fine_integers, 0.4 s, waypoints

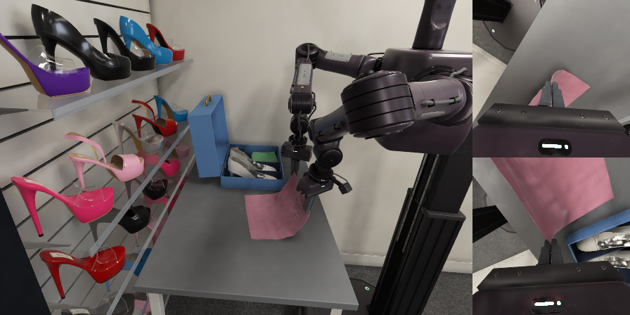R 363 -98 126, -2 -7 -100, 96 -27 0, 2. L 324 137 127, 12 -14 -98, 75 66 0, 2. Base. Camera 436 890 629, 15 -90 -42, -98 -18 2
36293,-9848,12606,24684,18774,-876,193,32426,13717,12670,12177,27150,-1135,226,0,0,0

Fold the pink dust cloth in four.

35587,-9959,11904,24680,18795,-883,0,31645,13651,11972,12208,27147,-1153,0,4,-2,-2
